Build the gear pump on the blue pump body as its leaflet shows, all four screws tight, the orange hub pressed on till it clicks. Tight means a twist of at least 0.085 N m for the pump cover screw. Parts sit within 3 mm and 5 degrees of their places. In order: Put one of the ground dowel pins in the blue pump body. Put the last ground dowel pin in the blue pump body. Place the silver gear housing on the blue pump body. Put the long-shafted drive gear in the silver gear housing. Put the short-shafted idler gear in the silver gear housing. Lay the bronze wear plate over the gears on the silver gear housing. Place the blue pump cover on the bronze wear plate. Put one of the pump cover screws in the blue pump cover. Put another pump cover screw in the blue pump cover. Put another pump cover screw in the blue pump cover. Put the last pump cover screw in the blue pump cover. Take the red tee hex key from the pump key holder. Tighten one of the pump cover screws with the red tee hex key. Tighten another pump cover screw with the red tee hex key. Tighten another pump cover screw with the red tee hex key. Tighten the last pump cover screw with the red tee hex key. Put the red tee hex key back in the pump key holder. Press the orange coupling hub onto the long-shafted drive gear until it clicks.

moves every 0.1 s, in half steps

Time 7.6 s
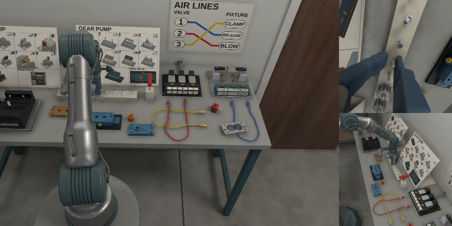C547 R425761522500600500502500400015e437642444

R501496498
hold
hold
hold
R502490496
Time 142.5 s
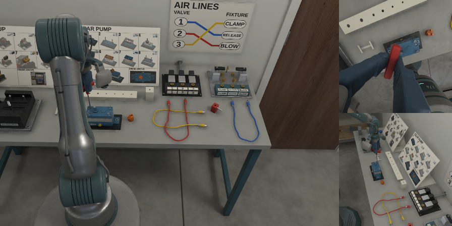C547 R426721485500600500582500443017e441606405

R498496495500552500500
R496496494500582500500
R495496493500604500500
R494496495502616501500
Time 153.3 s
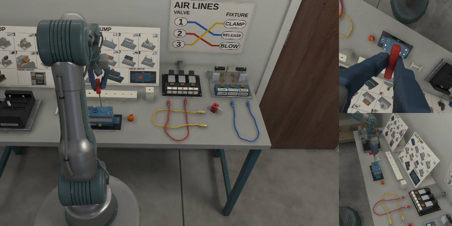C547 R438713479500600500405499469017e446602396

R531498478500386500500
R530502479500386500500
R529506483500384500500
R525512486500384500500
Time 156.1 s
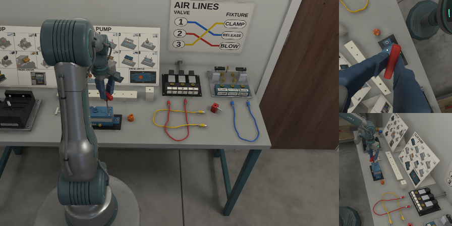C547 R445721474500600500425500434017e448602396

R497498505499612502500
R499498506500612500500
R500498504501614498500
R502498505501614498500
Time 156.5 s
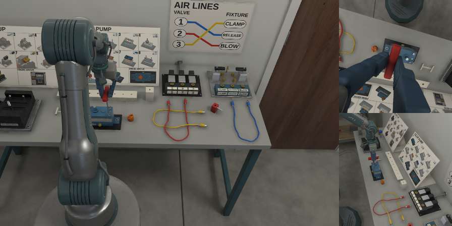C547 R444721476500600499401500512017e448603398

R504498504502614501500
R505498503502614501500
R505498503500612500500
R506498501498612499500
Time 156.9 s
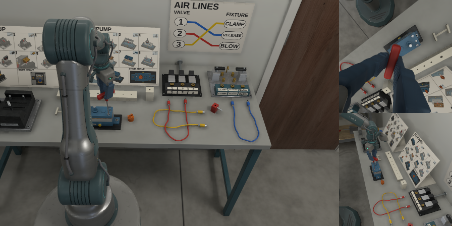C547 R445721478499600500435499576017e448603399

R509498500500614500500
R508498497500614500500
R508498497500614500500
R509498496498614499500
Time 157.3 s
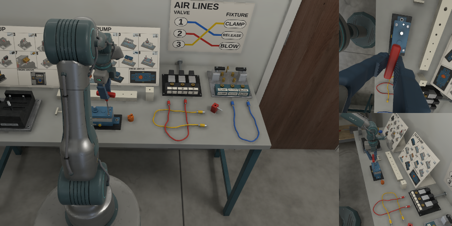C547 R447721478500600501523499597017e449603399

R508498493498612499500
R506498492500612500500
R504498491500610500500
R504498493498590499500
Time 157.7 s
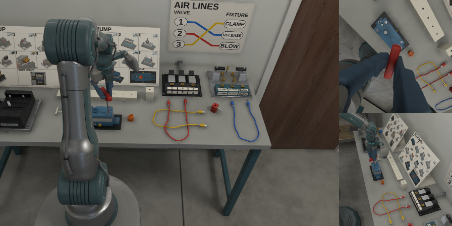C547 R449721477500600501588499548017e449603398

R501496494498564499500
R501492494500534500500
R500488496500508500500
R501486498499478502500
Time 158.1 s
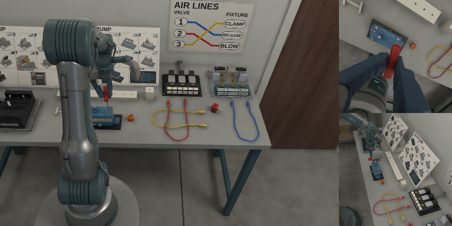C547 R449720476501600500598499520017e449602397

R499492502499448502500
R498498504500418500500
R495498506500394500500
R493498505502384501500
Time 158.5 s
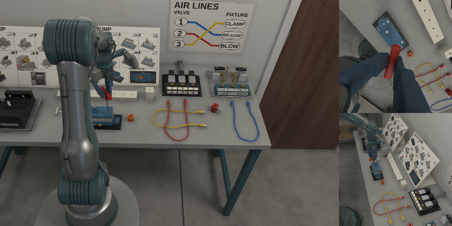C547 R448719477500600500572500570017e449603398

R494498504502382501500
R494498499502382501500
R492496498501382503500
R491496496499382502500
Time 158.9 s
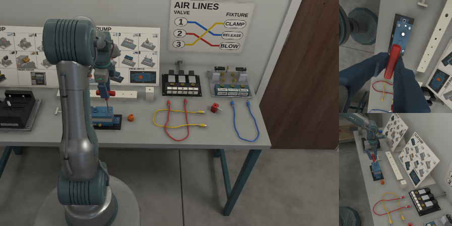C547 R447720478500600500492499600017e448603398

R492496494499382502500
R493498492500382500500
R494498490502380501500
R496498491499380502500
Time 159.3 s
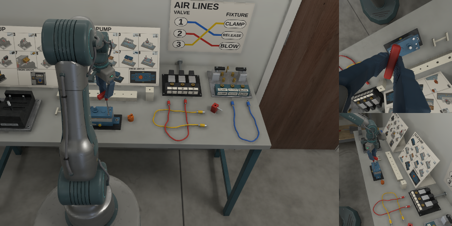C547 R445720477500600500425500566017e448602397

R498496490499382502500
R501498489499382502500
R502498487500380500500
R504496487500380500500
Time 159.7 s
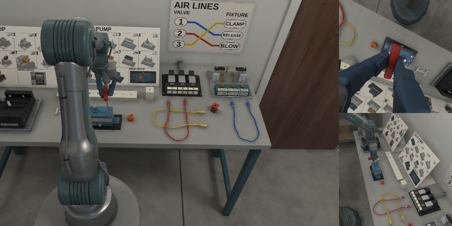C547 R444720475499600500404499472017e448602396

R505496489500380500500
R509498491500382500500
R508498493498382499500
R509498496498380499500
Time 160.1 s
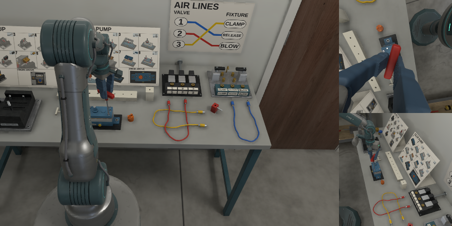C547 R446719474500600499460499408017e448602395

R509498496500380500500
R510498498500382500500
R509496500500386500500
R508496502500406500500
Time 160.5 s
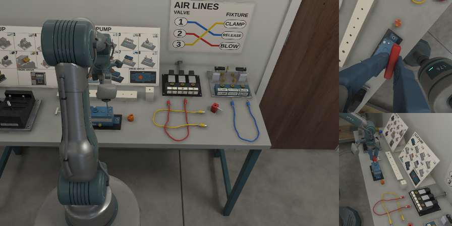C547 R447720474500600499536499407017e449602396

R506498501502432501500
R503500499503462499500
R501502498
R501502498500498500500
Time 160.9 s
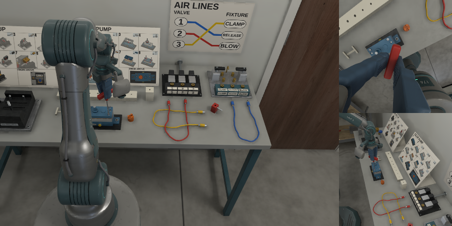C547 R448720474501600500572500430017e449602396

R501504498
hold
hold
hold
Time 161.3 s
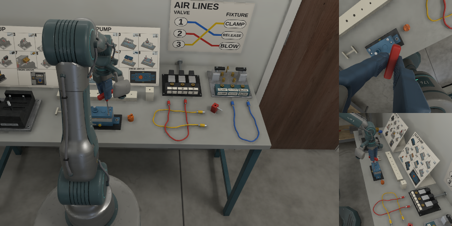C547 R448721474501600500572499430017e449602396

R500498496500524500500
R498498495500552500500
R495498493500582500500
R492498494500606500500
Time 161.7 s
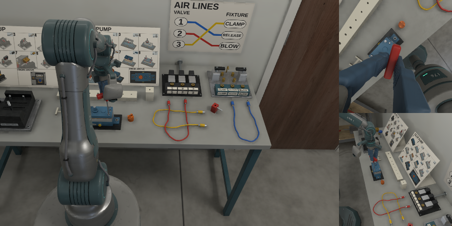C547 R448721474501600500543500410017e449602396

R491498496500616500500
R492498498499618502500
R493498501499618502500
R493498501502620501500
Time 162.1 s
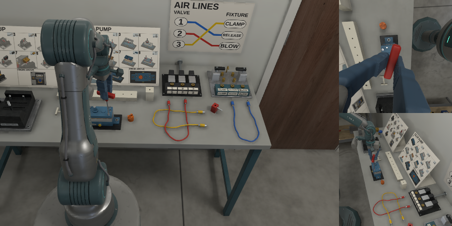C547 R446721474500600499458499409017e448602397

R494498504502620501500
R496498504502620501500
R497498505500620500500
R499498506500618500500
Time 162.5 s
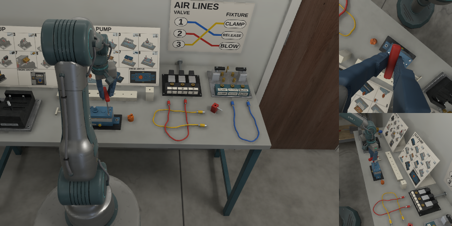C547 R444721475500600499403500475017e448602398

R502498505500618500500
R502498505502620501500
R504498504501620498500
R504498504501618498500
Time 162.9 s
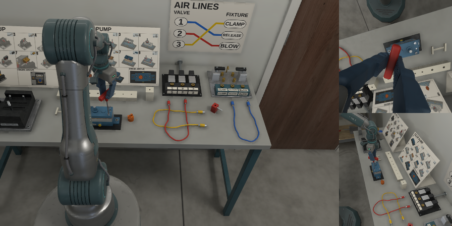C547 R445721477500600500420500560017e448603399

R507498504500618500500
R509498500500620500500
R510498498500620500500
R508498497500620500500
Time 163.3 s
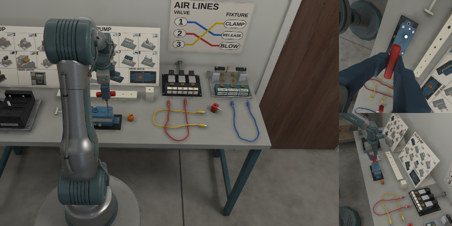C547 R447721478499600500495500600017e448603399

R509498496500620500500
R508498493498618499500
R506498492498618499500
R504498491498616499500
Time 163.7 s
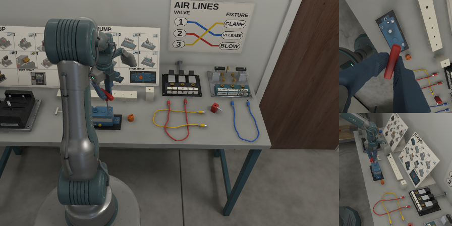C547 R448721477500600500574500567017e449603399

R504498491500596500500
R502496492500568500500
R500492496500536500500
R501488498498508499500
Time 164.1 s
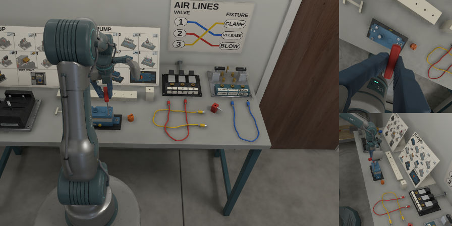C547 R449721476500600501598500521017e449602398

R500488500499476502500
R500494500499448502500
R498496504500418500500
R496496504502394501500
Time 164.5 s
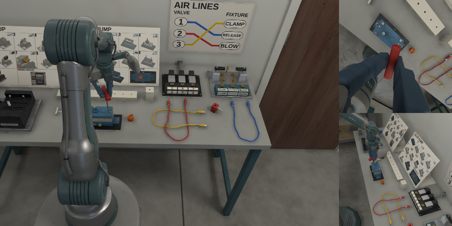C547 R449720477500600500590500545017e449603398

R494498504502384501500
R492498503502382501500
R491498500502382501500
R492496498499382502500
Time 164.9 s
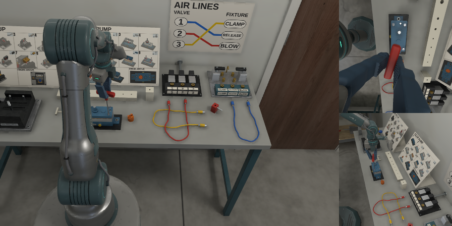C547 R447720478500600500514499599017e448603398

R493496496499382502500
R491498496501382503500
R493498492502382501500
R494498490500382500500
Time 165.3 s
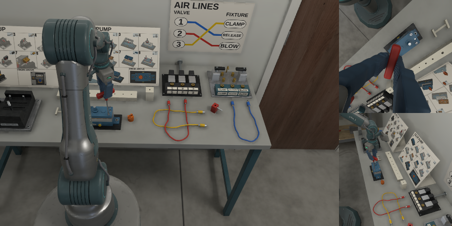C547 R445720478500600500433499574017e448603398

R496496489500380500500
R499498488499380502500
R502496487499382502500
R502498487500382500500
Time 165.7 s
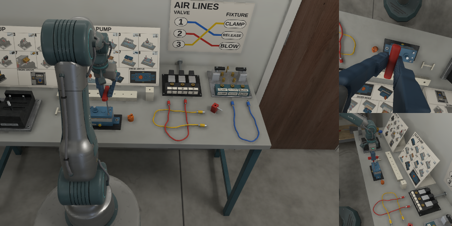C547 R444720476499600500400499494017e448602397

R504498488500380500500
R505498489498380499500
R508496493498382499500
R508496493500382500500
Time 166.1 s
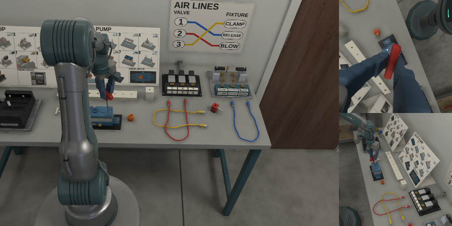C547 R445720474500600499441500419017e448602396

R510498494500380500500
R511498496500380500500
R510498498500380500500
R509498500500386500500
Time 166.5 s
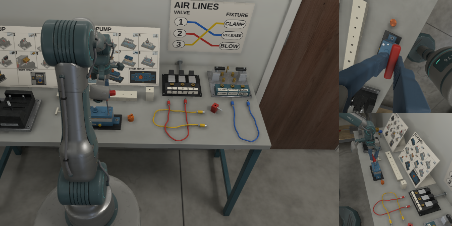C547 R447720474500600500526500403017e449602395

R506498501500406500500
R506496501501432498500
R504498500501462498500
R501500498
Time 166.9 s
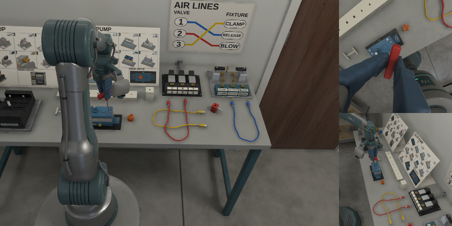C547 R448720474501600500571499430017e449602396

R499504497
R501506498
hold
hold
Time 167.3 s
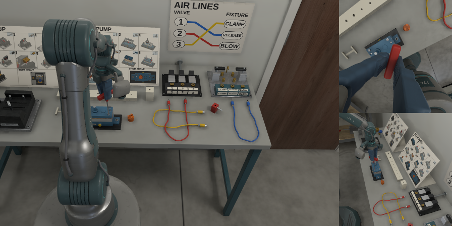C547 R448721474501600500572499430017e449602397

R501498498502498501500
hold
hold
R497496496500526500500
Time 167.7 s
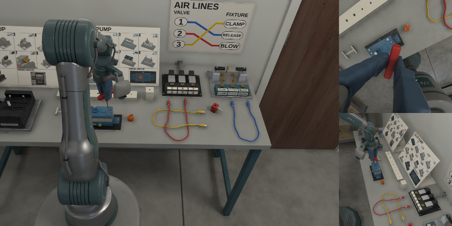C547 R448721474500600500572500431017e449602397

R496496494500554500500
R495496493500584500500
R494496495502604501500
R493496496499616502500
